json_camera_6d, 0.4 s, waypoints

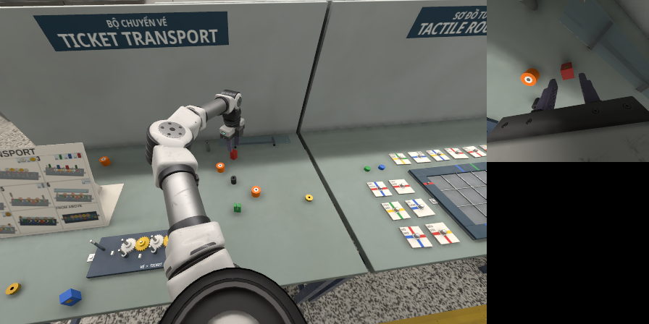R -44 -75 863, 1 69 72, 58 -59 56, 42. Base. Camera 1471, 0 -69 -72
{"arm": {"position": [-0.044, -0.075, 0.863], "rotation": [-0.815, -0.417, 0.403, 0.580, -0.593, 0.559], "gripper": 0.042}, "base": [0.000, 0.000, 0.000]}

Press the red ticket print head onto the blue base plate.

{"arm": {"position": [-0.045, -0.067, 0.872], "rotation": [-0.810, -0.422, 0.408, 0.587, -0.589, 0.555], "gripper": 0.042}, "base": [0.000, 0.000, 0.000]}
